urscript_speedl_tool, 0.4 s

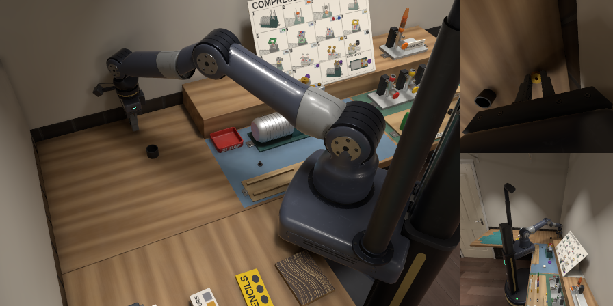R -297 941 1071, 0 100 -1, -39 0 92, 20. Base. Camera 964, 0 71 71, 100 -1 0

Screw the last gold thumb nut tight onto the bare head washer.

speedl(in_tool([-0.083, -0.034, -0.128, -0.01, 0.00, -0.22]), a=5)
rq_move(255)
set_base([0.000, 0.000, 0.000])
